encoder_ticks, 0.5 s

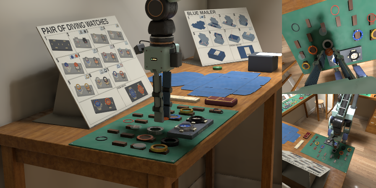R joints -26 40 -22 102 21 42 -2, 522 83 59, 0 0 -100, -9 -100 0, 30. Torso joints 435. Base. Camera 89 1231 399, 39 -89 -23, -92 -39 -2
1750,2507,1799,3211,2291,2520,2023,30,435,0,0,2048

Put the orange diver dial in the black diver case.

1850,2430,1802,3367,2282,2440,1898,27,435,0,0,2048
